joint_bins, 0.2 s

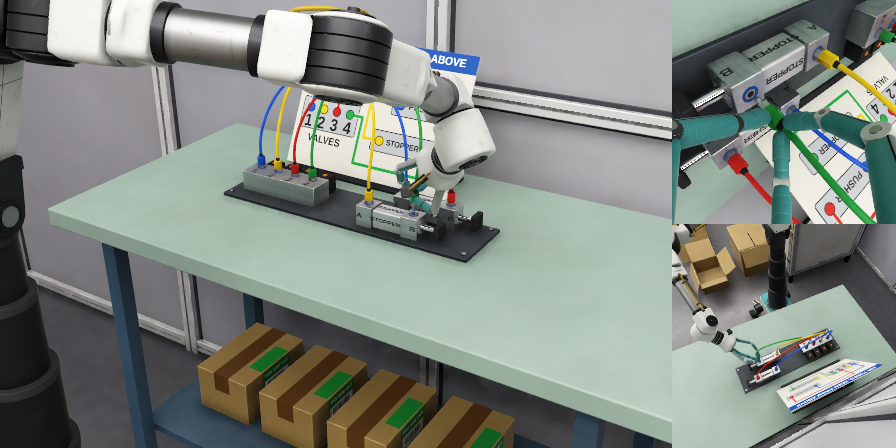R joints 72 81 -97 86 147 -34 -79, 580 -474 107, 59 53 -61, 45 41 79, 11, tips 0 -20 200, 8 1 199, -8 2 199. Torso joints 493. Base. Camera -763 -1052 759, 78 44 -44, 48 -88 -3

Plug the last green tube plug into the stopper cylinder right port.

142 126 110 125 136 129 121 12 128 128 128 128 128 128 128 128 128 127 128 128 128
